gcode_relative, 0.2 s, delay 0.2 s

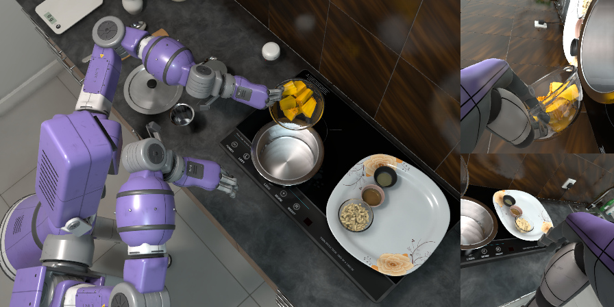R 414 75 412, 0 0 -100, 100 0 0, 96, tips 15 -12 123, 21 106 124, 4 106 125, -13 107 122. L 558 388 274, 59 50 -63, -76 61 -23, 0, tips 14 -38 123, 22 -50 125, 3 -52 126, -12 -59 123. Camera 578 -305 1534, -10 37 -92, 100 6 -8

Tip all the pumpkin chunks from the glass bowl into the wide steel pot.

T2 G91 G1 X3.3 Y-2.4 Z0.7 A2.8 B-0.4 C-1.0 S0.2
